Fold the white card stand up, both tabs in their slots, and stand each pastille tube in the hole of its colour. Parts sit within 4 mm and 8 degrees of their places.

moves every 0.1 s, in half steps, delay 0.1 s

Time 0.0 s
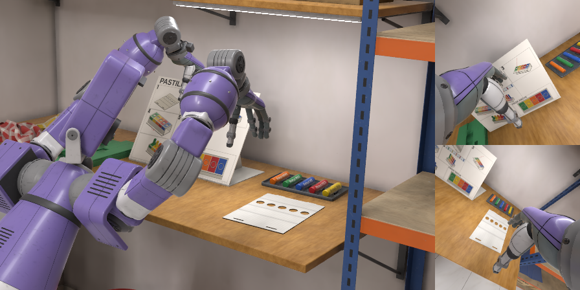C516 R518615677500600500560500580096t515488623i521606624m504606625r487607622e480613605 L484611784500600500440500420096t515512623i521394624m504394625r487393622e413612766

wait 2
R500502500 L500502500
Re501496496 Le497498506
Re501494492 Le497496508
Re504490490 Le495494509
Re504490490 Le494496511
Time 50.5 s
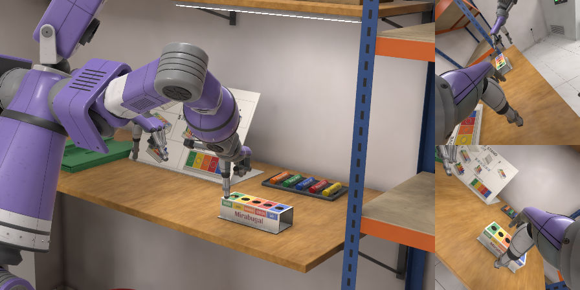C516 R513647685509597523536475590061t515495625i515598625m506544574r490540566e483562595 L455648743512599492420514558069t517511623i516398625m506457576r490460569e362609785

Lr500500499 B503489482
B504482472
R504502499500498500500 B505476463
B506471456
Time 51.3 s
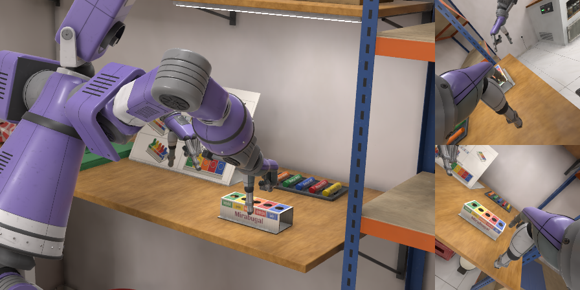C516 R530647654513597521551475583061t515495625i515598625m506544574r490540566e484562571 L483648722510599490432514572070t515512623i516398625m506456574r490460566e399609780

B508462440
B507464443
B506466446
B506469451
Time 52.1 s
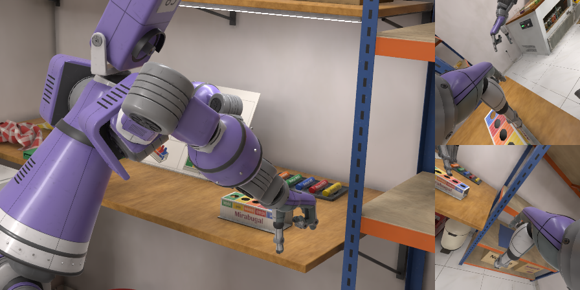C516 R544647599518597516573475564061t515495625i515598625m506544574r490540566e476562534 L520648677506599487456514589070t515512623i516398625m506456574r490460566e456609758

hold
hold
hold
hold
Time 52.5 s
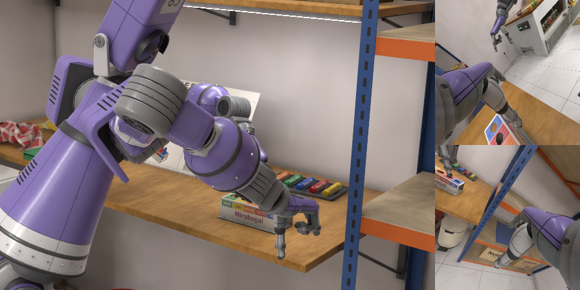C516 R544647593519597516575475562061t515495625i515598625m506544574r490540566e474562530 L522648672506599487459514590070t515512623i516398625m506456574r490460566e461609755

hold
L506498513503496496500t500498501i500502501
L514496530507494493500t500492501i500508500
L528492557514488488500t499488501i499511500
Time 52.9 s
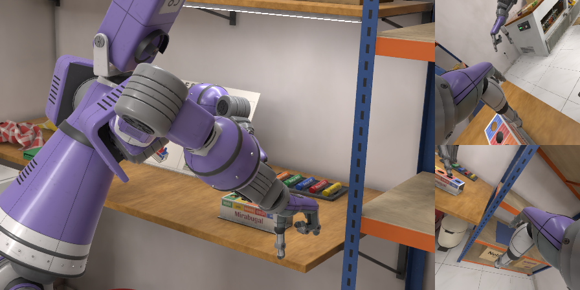C516 R544647594519597516575475562061t515495625i515598625m506544574r490540566e474562530 L522648673507599488458514590069t515512623i516399625m506456574r490460566e461609755

L538490579521482485500t499487501i499510500
L549488601525476480500i500511500
L555488614530472476500i500511500
L557488618530472474500t500497498i500510499e471478516
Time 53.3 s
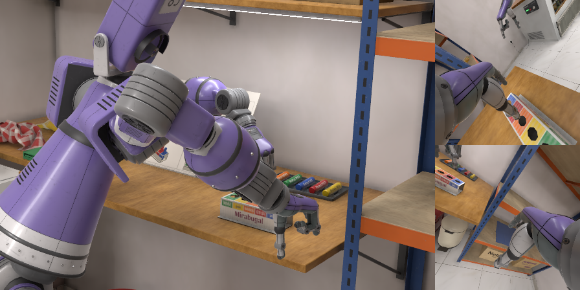C516 R544647594519597516575475562061t515495625i515598625m506544574r490540566e474562530 L530646689518598502449508585047t515496626i515413626m506456574r490460566e456605759

L558490620530472474500t500493499i500511500e476482512
L558496620530474474500t500490500i500512500e483492507
L559508616528474476500t500489500i500505500e487504504
L558528612525476480500t500489500i500505500
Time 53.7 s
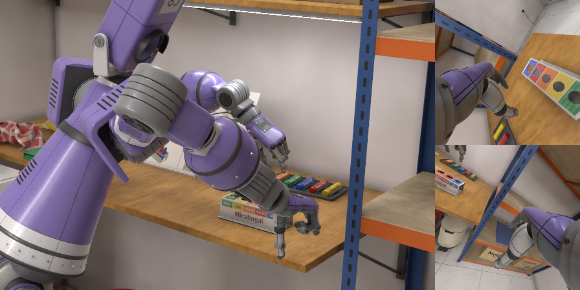C516 R544647594519597516575475562061t515495625i515598625m506544574r490540566e474562530 L543644715532591527434501575033t515490624i515427626m506457574r490460566e451602761

L556548612523480481500t500490500
L554564608521484483500t500499500i500504500
L553572605519484485500t501488497i502515496m500500498r500500498
L548570594516486486500t500496500i500501500m500500501r500499500
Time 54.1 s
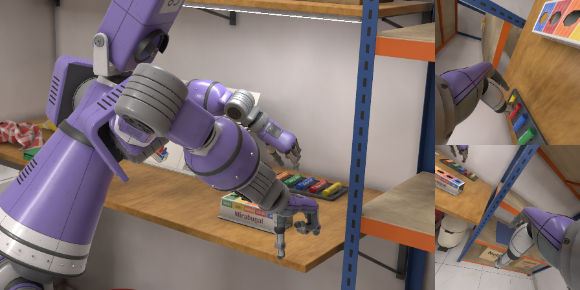C516 R544647594519597515575475562061t515495625i515598625m506544574r490540566e475562530 L554651739538580546423499564020t515479625i515432626m506457574r490460566e450607761

L542562581514488488500t500493499i500504499m500499500r500500499
L531546559511492492500t501488497i501509497m500500498r500500498
L519530535507494493500t500501501i499495501m500500501r500500501
L509514518m500500501
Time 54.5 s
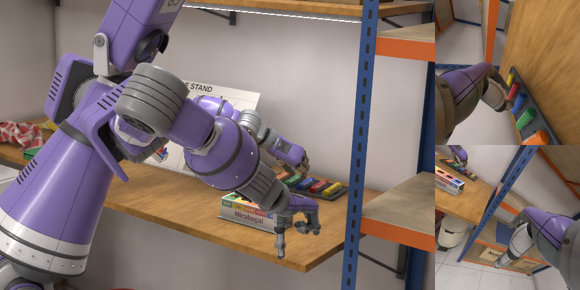C516 R544647594519597515575476562061t515495625i515598625m506544574r490540566e475562530 L563663756539572557418499557006t515469623i516441623m506456573r490460565e454614758

L503506505
hold
Lt500501500i500499500
hold
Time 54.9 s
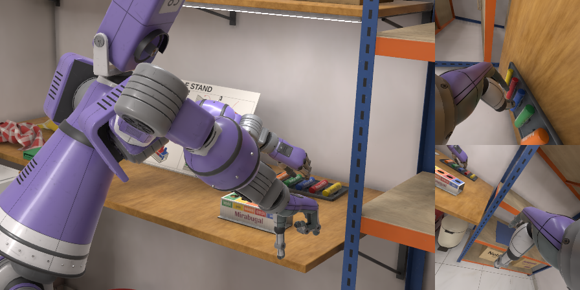C516 R544647594519597515575475562061t515495625i515598625m506544574r490540566e474562530 L564665758540571559417500556015t515474625i515432626m506456574r490459566e454615757

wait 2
L502508500
L504516503
L505526505
L505530507
L503530505e507508495
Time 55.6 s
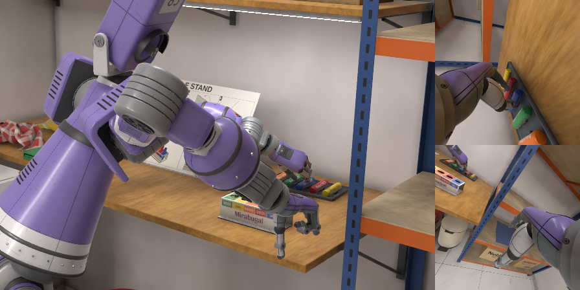C516 R544647594519597516575475562061t515495625i515598625m506544574r490540566e474562530 L565668759540571559417500556015t515474625i515432626m506456574r490459566e455616756

L501524504e507504497
L502514502
hold
hold
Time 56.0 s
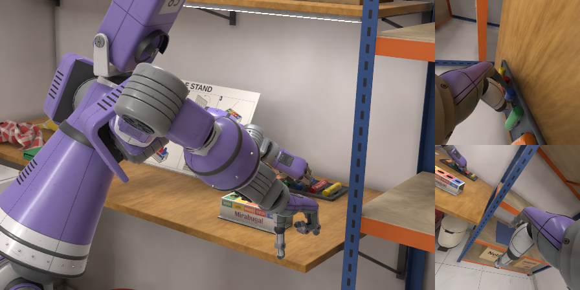C516 R544647594519597516575475562061t515495625i515598625m506544574r490540566e474562530 L565673760540571559417500556015t515474625i515432626m506456574r490459566e456618755

hold
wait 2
L500498502
hold
L500500502
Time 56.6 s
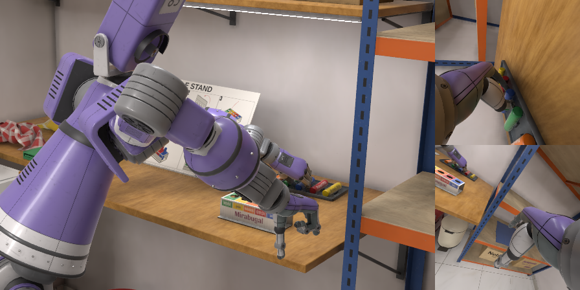C516 R544647594519597515575475562061t515495625i515598625m506544574r490540566e474562530 L565673760540571559417500556015t515474625i515432626m506456574r490459566e456618755

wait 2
Lt500496500i500503500
Lt500494500i500505500
Lt500494500i500505500
Lt500498499i500502499
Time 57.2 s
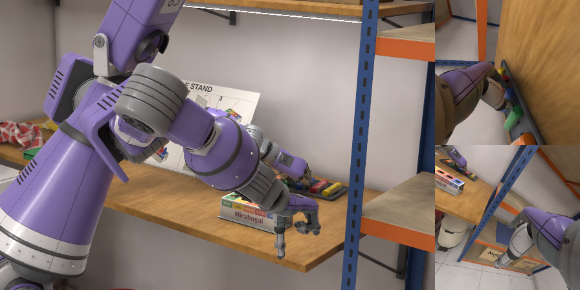C516 R544647594519597516575475562061t515495625i515598625m506544574r490540566e474562530 L565673760540571559417500556011t515471625i515435626m506456574r490459566e456618755

Lt501493498i501508498m500500499r500500499
Lt501487496i502514496m500500497r500500497
Lt502483495i503517495
Lm500500497r500500497
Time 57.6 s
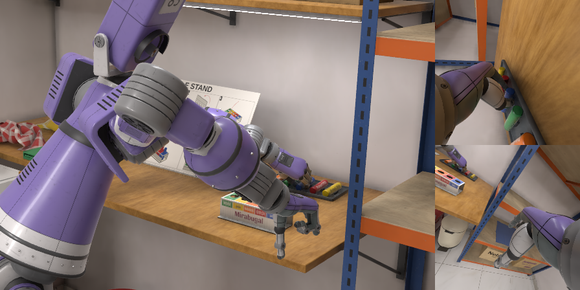C516 R544647594519597516575475562061t515495625i515598625m506544574r490540566e474562530 L565673760540571559417500556007t515469624i515438625m506456573r490459565e456618755

L500498500t501482495m500500497r500500497
L498492498m500500497r500500497
L495484493t502483494m500500497r500500497
L492468487496500501500t502485495i501515495m500500497r500499497
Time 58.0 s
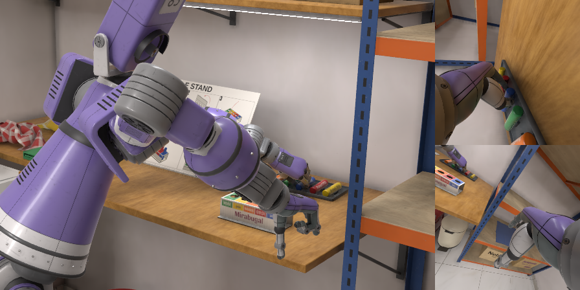C516 R544647594519597515575475562061t515495625i515598625m506544574r490540566e474562530 L565672760539571559417500556006t515468624i516438625m506456569r490459561e456618755

L489454478491496503500t502486495i501514495m500500497
L485438463481492503500t501487496i501513496m500500497r500499497
L481426451469488507500t501487496i502512496m500500497
L481418440456484511500i502513496m500499498r500499498
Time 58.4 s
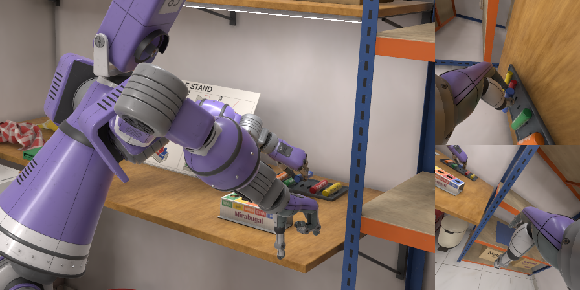C516 R544647594519597516575475562061t515495625i515598625m506544574r490540566e474562530 L563664755537575555416503554006t515468624i515438625m507456565r490458558e454614758

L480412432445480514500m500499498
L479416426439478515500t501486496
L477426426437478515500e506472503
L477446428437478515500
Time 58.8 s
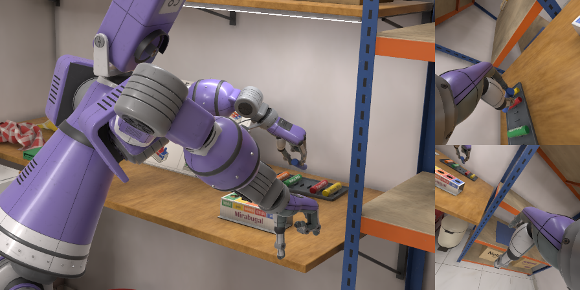C516 R544647594519597516575475562061t515495625i515598625m506544574r490540566e474562530 L558647741525593529409512539007t515468624i515438625m507455563r490457556e454607759

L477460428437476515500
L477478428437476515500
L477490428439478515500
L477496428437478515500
